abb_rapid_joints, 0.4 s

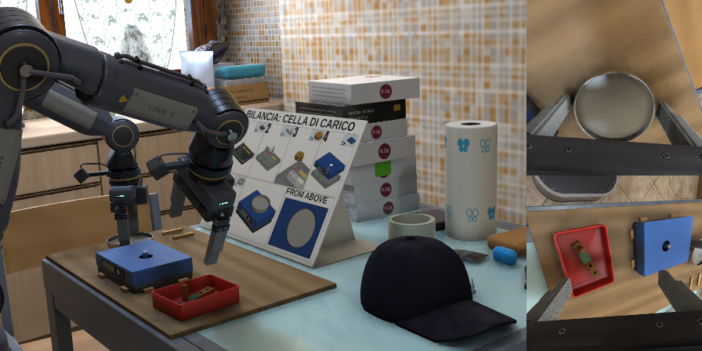R joints 4 14 -1 97 9 70 -8, 434 -199 134, 0 48 -88, 0 88 48, 110. L joints -18 33 -12 94 -16 58 -18, 489 174 32, 0 0 -100, 56 83 0, 110. Torso joints 380. Base. Camera -140 -1242 465, 56 81 -20, 82 -58 -5
T_ROB_R: MoveAbsJ [3.9,13.9,-1.1,96.8,9.4,70.1,-8.4], vmax, fine, tool0;
T_ROB_R: g_MoveTo 110.0;
T_ROB_L: MoveAbsJ [-17.7,32.6,-12.3,93.8,-15.7,57.8,-18.4], vmax, fine, tool0;
T_ROB_L: g_MoveTo 109.7;
Set_torso [380.4];
Set_base [0.0,0.0,0.0];

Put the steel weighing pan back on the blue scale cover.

T_ROB_L: MoveAbsJ [-17.6,32.8,-12.4,93.9,-15.7,57.4,-18.3], vmax, fine, tool0;
T_ROB_L: g_MoveTo 69.7;
